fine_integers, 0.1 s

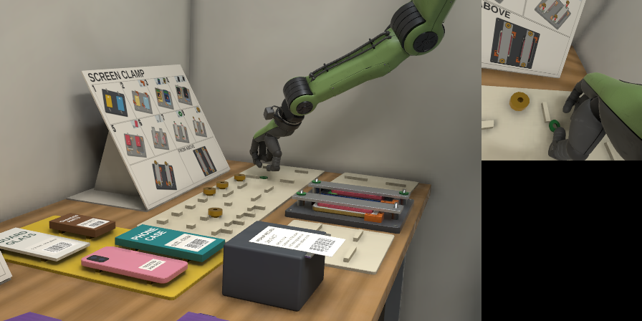R 338 -578 23, 0 -2 -100, 31 -95 1, 15, tips 17 26 106, 18 68 108, 7 43 74, -10 40 66. Base. Camera 726 816 345, -22 -95 -20, -97 22 4
33819,-57841,2336,30877,4894,-38,1526,1734,2553,10614,1752,6839,10760,667,4317,7444,-990,4027,6560,0,0,0

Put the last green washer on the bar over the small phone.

33816,-57842,814,30979,5049,-41,1502,1729,2548,10614,1754,6845,10756,667,4318,7454,-1004,4028,6499,3,0,-3
